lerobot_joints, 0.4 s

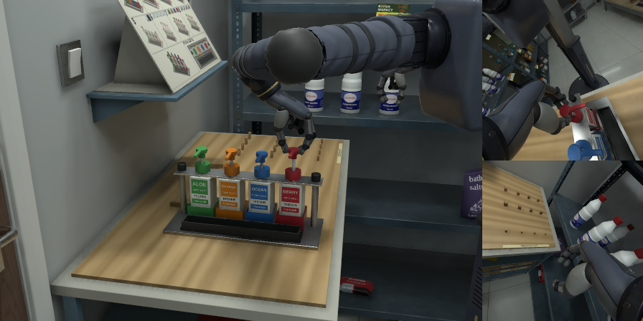R joints 88 41 -100 113 51 -61 64, 537 -89 201, 0 0 -100, 94 34 0, 38, tips 15 20 124, 24 73 125, 6 73 125, -10 40 66, -22 39 60. L joints 86 120 -98 127 120 -89 -104, 172 408 214, -3 1 -100, 33 95 0, 19, tips 15 -30 124, 24 -63 125, 5 -63 125, -10 -43 56, -22 -42 51. Torso joints 781. Base. Camera -867 866 610, 89 -28 -35, -31 -95 -1
{"right_j1.pos": 87.9, "right_j2.pos": 40.6, "right_j3.pos": -99.5, "right_j4.pos": 112.7, "right_j5.pos": 50.9, "right_j6.pos": -60.6, "right_j7.pos": 64.5, "right_grip.pos": 39, "right_thumb_x.pos": 14.6, "right_thumb_y.pos": 20.2, "right_thumb_z.pos": 124.4, "right_index_x.pos": 23.8, "right_index_y.pos": 72.9, "right_index_z.pos": 125.1, "right_middle_x.pos": 5.9, "right_middle_y.pos": 73.1, "right_middle_z.pos": 124.8, "right_ring_x.pos": -10.1, "right_ring_y.pos": 40.1, "right_ring_z.pos": 66.0, "right_little_x.pos": -21.6, "right_little_y.pos": 39.0, "right_little_z.pos": 59.7, "left_j1.pos": 85.7, "left_j2.pos": 119.9, "left_j3.pos": -98.3, "left_j4.pos": 127.5, "left_j5.pos": 120.0, "left_j6.pos": -89.4, "left_j7.pos": -104.1, "left_grip.pos": 19, "left_thumb_x.pos": 14.6, "left_thumb_y.pos": -29.6, "left_thumb_z.pos": 123.8, "left_index_x.pos": 24.1, "left_index_y.pos": -63.5, "left_index_z.pos": 124.9, "left_middle_x.pos": 5.5, "left_middle_y.pos": -63.0, "left_middle_z.pos": 124.6, "left_ring_x.pos": -10.2, "left_ring_y.pos": -42.9, "left_ring_z.pos": 55.7, "left_little_x.pos": -22.0, "left_little_y.pos": -41.8, "left_little_z.pos": 50.9, "t1.pos": 781.2, "forward.pos": 0.0, "left.pos": 0.0, "turn_left.pos": 0.0}

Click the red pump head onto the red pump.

{"right_j1.pos": 87.9, "right_j2.pos": 40.4, "right_j3.pos": -99.5, "right_j4.pos": 112.5, "right_j5.pos": 50.9, "right_j6.pos": -60.6, "right_j7.pos": 64.5, "right_grip.pos": 39, "right_thumb_x.pos": 14.8, "right_thumb_y.pos": 19.9, "right_thumb_z.pos": 124.4, "right_index_x.pos": 23.8, "right_index_y.pos": 73.1, "right_index_z.pos": 125.2, "right_middle_x.pos": 5.9, "right_middle_y.pos": 73.1, "right_middle_z.pos": 124.8, "right_ring_x.pos": -10.1, "right_ring_y.pos": 40.2, "right_ring_z.pos": 65.7, "right_little_x.pos": -21.2, "right_little_y.pos": 39.3, "right_little_z.pos": 58.8, "left_j1.pos": 85.3, "left_j2.pos": 119.4, "left_j3.pos": -99.8, "left_j4.pos": 126.9, "left_j5.pos": 119.1, "left_j6.pos": -88.0, "left_j7.pos": -105.0, "left_grip.pos": 4, "left_thumb_x.pos": 17.7, "left_thumb_y.pos": -56.8, "left_thumb_z.pos": 112.8, "left_index_x.pos": 21.6, "left_index_y.pos": -48.9, "left_index_z.pos": 120.0, "left_middle_x.pos": 5.3, "left_middle_y.pos": -49.2, "left_middle_z.pos": 118.6, "left_ring_x.pos": -10.3, "left_ring_y.pos": -43.2, "left_ring_z.pos": 55.4, "left_little_x.pos": -21.6, "left_little_y.pos": -41.9, "left_little_z.pos": 51.0, "t1.pos": 781.1, "forward.pos": 0.0, "left.pos": 0.0, "turn_left.pos": 0.0}
